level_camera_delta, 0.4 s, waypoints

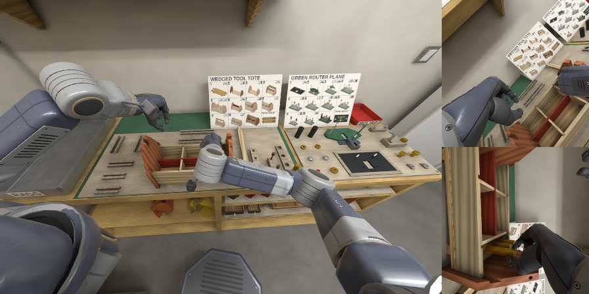R -4 450 372, 49 74 45, -64 -4 77, 7, tips 16 31 124, 16 59 125, 7 45 63, -11 43 56, -22 42 51. L -183 309 369, 5 98 17, -28 17 -94, 5, tips 15 -32 124, 16 -62 126, 6 -43 74, -10 -41 66, -21 -39 60. Base. Head 9 49. Camera 622, 0 75 66, 100 0 0

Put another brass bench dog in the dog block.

R500510500500502500493t500513497i502487495m500500500r500500500l500500500 L500500500500499500501t499500500i500501500m500499499r500500499l500500500 B500500500
